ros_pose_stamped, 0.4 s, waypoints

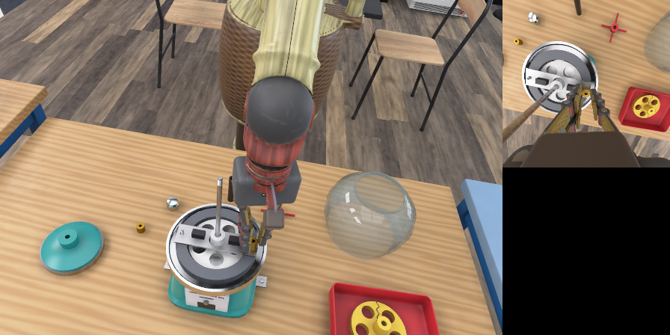R 709 101 886, 1 0 -100, -38 92 -1, 17. Base. Camera 1051 134 1422, -68 -11 -73, -26 96 9
pose: {position: {x: 0.7090, y: 0.1009, z: 0.8856}, orientation: {x: -0.194, y: 0.981, z: -0.002, w: 0.003}}
gripper: {position: 0.0174}
base: {forward: 0.0000, left: 0.0000, turn_left: 0.000}

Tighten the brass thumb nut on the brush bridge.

pose: {position: {x: 0.7078, y: 0.1006, z: 0.8860}, orientation: {x: -0.189, y: 0.982, z: 0.001, w: 0.002}}
gripper: {position: 0.0312}
base: {forward: 0.0000, left: -0.0002, turn_left: 0.000}
